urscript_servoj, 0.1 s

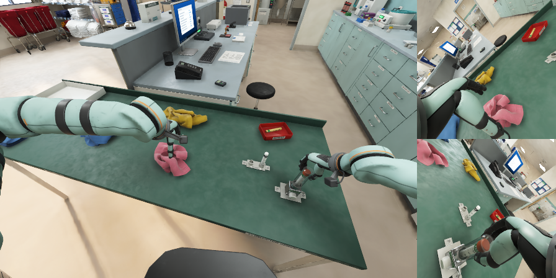R joints 29 86 -43 124 70 -54 56, 418 -317 161, -2 0 -100, 96 27 -2, 26, tips 10 19 104, 18 58 105, 3 57 105. L joints 81 64 -72 131 85 -99 118, 430 143 266, 0 0 -100, -100 0 0, 81, tips 13 10 103, 18 -89 104, 3 -89 105. Torso joints 330. Base. Camera 101 5 641, 69 5 -72, 7 -100 0
servoj([0.5145, 1.5047, -0.7501, 2.1583, 1.2178, -0.9495, 0.9693]) # right
rq_move(173) # right
set_thumb([0.010, 0.019, 0.104]) # right
set_index([0.018, 0.058, 0.105]) # right
set_middle([0.003, 0.057, 0.105]) # right
servoj([1.4113, 1.1200, -1.2614, 2.2876, 1.4817, -1.7289, 2.0645]) # left
rq_move(0) # left
set_thumb([0.013, 0.010, 0.103]) # left
set_index([0.018, -0.089, 0.104]) # left
set_middle([0.003, -0.089, 0.105]) # left
set_torso([0.330])
set_base([0.000, 0.000, 0.0000])

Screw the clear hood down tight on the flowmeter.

servoj([0.5442, 1.3890, -0.7491, 2.2452, 1.0986, -1.4447, 1.7214]) # right
rq_move(219) # right
set_thumb([0.016, 0.037, 0.100]) # right
set_index([0.017, 0.044, 0.101]) # right
set_middle([0.003, 0.049, 0.103]) # right
servoj([1.4120, 1.1219, -1.2608, 2.2899, 1.4823, -1.7293, 2.0655]) # left
